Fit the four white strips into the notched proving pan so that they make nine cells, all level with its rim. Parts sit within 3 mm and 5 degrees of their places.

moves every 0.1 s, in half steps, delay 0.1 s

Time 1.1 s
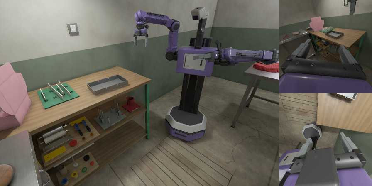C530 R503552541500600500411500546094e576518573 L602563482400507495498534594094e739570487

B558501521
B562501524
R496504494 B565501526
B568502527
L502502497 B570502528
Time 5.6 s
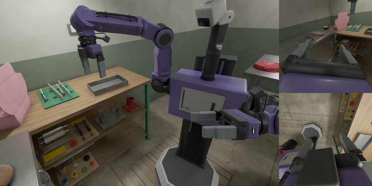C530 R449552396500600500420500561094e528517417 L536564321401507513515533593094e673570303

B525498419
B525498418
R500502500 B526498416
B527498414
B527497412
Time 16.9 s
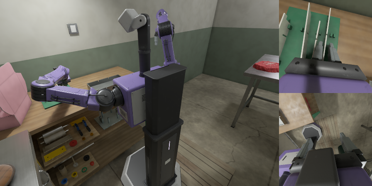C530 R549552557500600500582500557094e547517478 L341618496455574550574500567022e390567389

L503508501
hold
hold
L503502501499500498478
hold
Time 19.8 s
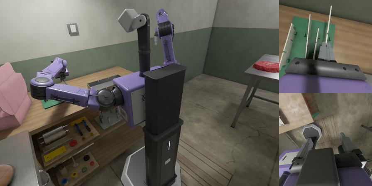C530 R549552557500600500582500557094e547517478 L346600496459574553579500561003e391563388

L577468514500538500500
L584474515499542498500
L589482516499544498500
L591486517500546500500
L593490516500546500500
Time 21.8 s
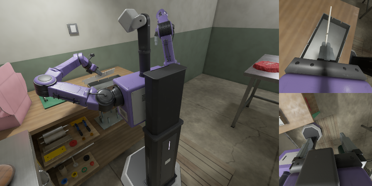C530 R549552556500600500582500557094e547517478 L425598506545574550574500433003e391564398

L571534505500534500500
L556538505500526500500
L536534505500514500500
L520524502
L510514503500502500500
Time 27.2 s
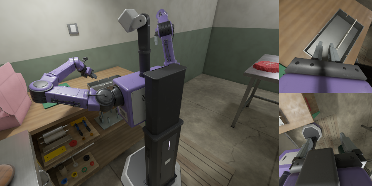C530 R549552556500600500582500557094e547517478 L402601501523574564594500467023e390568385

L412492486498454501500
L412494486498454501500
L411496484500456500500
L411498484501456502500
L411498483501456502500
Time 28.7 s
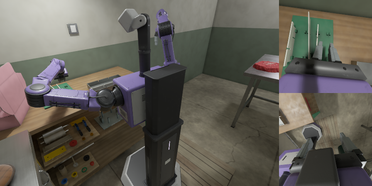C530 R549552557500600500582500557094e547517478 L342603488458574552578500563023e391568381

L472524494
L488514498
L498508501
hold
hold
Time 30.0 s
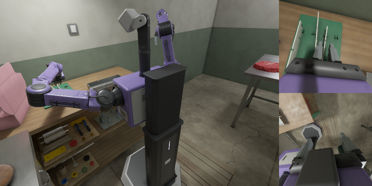C530 R549552556500600500582500557094e547517478 L337607488455573551575500567023e390569382

L493526514
L494530511
L497532508
L500532504
L503532501
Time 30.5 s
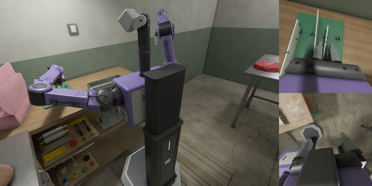C530 R549552557500600500582500557094e547517478 L335614490455573551574500567023e390570384

L503530501
L503524501
L503518501
hold
hold
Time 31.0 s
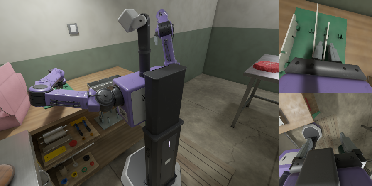C530 R549552557500600500582500557094e547517478 L335618490454573551575500567023e389571384

hold
L503502501500500500477
hold
hold
hold
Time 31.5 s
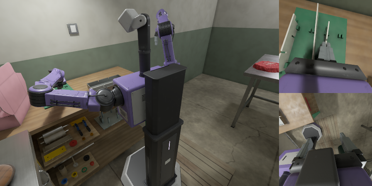C530 R549552557500600500582500557094e547517478 L335618490455573551575500567003e389571384

L503500501
L503496501
L503490501
L504482500
L504472500
L503462501
L503454503
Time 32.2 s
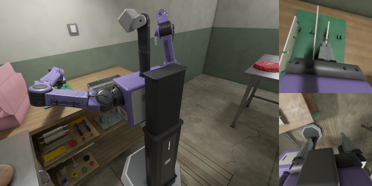C530 R549552557500600500582500557094e547517478 L335615489455573551575500567003e390570384

L503450503
L505456502
L503466501
L503480501
hold
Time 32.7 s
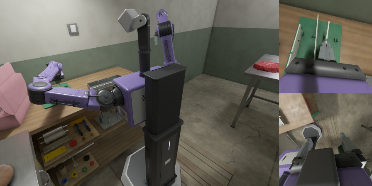C530 R549552557500600500582500557094e547517478 L335605490455573551574500567003e390567385

hold
hold
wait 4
L512490504
L526480506
L554466515
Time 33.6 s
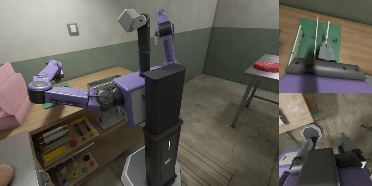C530 R549552557500600500582500557094e547517478 L337602490454573551574500567003e391566385

L579462524498502501500
L602464532
L614474535500504500500
L621482537500504500500
L623488536
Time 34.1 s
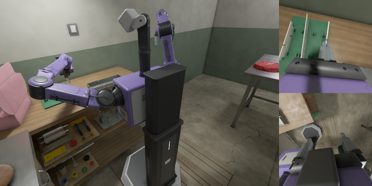C530 R549552557500600500582500557094e547517478 L361595497455573552576501565003e392560387

L623492536500504500500
L623496536
L624498538499504498500
L624502538499504498500e508484531
L624504538e510486535
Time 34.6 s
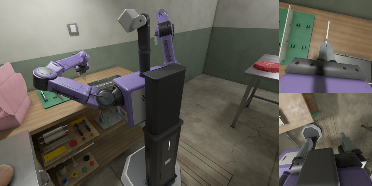C530 R549552556500600500582500557094e547517478 L387594505456573553577500564003e396553396

L623508536500504500500
L623510536500504500500
L623514536500504500500
L621518537500504500500
L619520538500504500500
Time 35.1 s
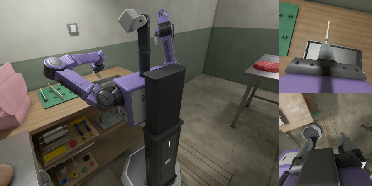C530 R549552557500600500582500557094e547518478 L415596513458573554579500562003e403546412

L613526534
L604532531500504500500
L584538526
L565538521
L540530514
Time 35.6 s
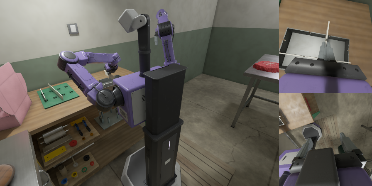C530 R550552557500600500582500557094e547518478 L436603519458573554580501560003e412544427

L520522507
L508512503
hold
hold
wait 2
L501502502
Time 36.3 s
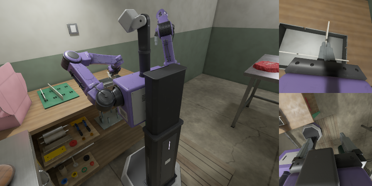C530 R549552557500600500582500557094e547518478 L439606520459573555580500560003e413545430

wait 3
L502504504
L502506504
L502510504499500498500
L502514504
L501520502
L501526502
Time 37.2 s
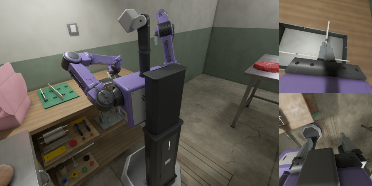C530 R549552557500600500582500557094e547518478 L439608520459573555580500560003e412546430

L503528501
L503530501
L503528501
L501526502
L501524502
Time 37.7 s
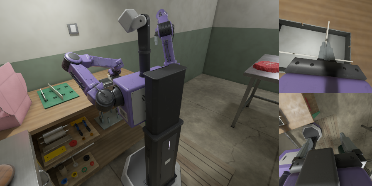C530 R549552557500600500582500557094e547518478 L439614520459573555580500560003e412549432

L502522504
L503522503
L503520503
L501516502
L501512502
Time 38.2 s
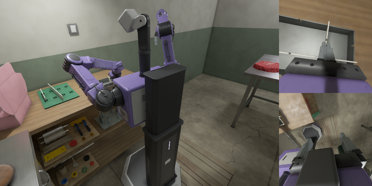C530 R549552557500600500582500557094e547518478 L439619520460573555580500560003e412550434

hold
hold
hold
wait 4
L501504502500500500516
hold
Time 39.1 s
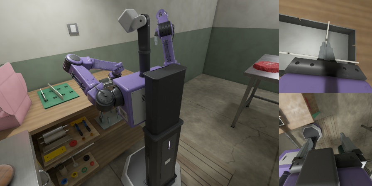C530 R549552556500600500582500557094e547518478 L439619520459573555580500560011e412551434

hold
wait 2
L503496503
L501486502
L501472502
L493460499499496498505
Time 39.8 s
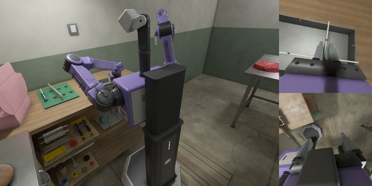C530 R549552557500600500582500557094e547518478 L439618520460573555580500560019e412550433

L481450495497492499500
L467452488497482497500
L455464480493472494500
L447476476491464493500
L444484475490460491500
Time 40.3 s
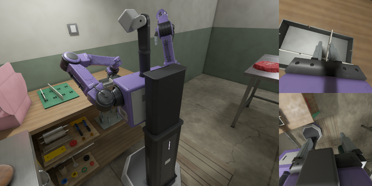C530 R549552556500600500582500557094e547518478 L431608516454577545570499572024e411546428

L444488475492458490500
L446490474492456490500
L446492474491456489500
L446492474493456488500
L446494474495458487500
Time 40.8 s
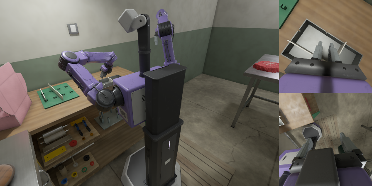C530 R549552557500600500582500557094e547518478 L418605510450583524542499591024e411545426

L446494474495458489500
L446496474495456489500
L448496474495456489500
L449496476497456488500
L449496476499458487500
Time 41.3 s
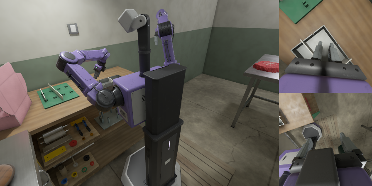C530 R549552557500600500582500557094e547518478 L405604504454589504508499600024e409545424

L449496476499458487500
L449496476501458487500
L450498477501456487500
L450498477503456486500
L450498479504456488500
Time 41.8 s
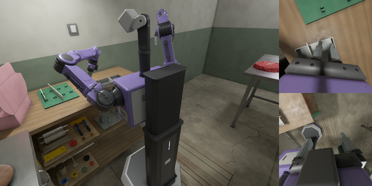C530 R549552557500600500582500557094e547518478 L395603498464593492477500597024e406547422

L450498477504458488500
L450498477504458490500
L450498479506458489500
L451500481506458489500
L449500480507456491500
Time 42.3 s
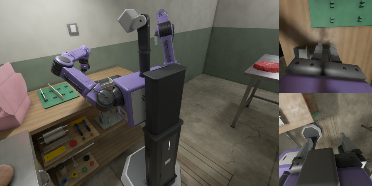C530 R549552557500600500582500557094e547518478 L383602493477596486446499584024e403550419

L449500480507456491500
L449500480510456492500
L449500482510458492500
L449500482510458492500
L450500484510458494500
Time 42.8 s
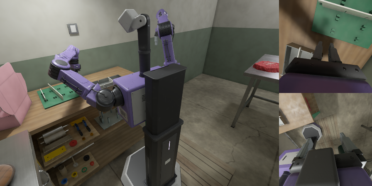C530 R549552556500600500582500557094e547518478 L371602488490599487420500561024e400553416

L450500484512458493500
L449500482513458495500
L447500483513456495500
L447502483512456497500
L448502484512458497500
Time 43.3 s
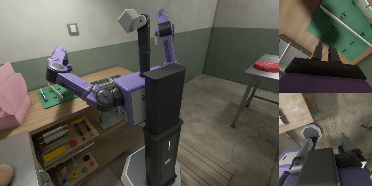C530 R549552556500600500582500557094e547518478 L358602484498600494405500530024e397557413

L447502483513458499500
L447502483514458498500
L447502483515458500500
L447504483513458501500
L446504483512456502500
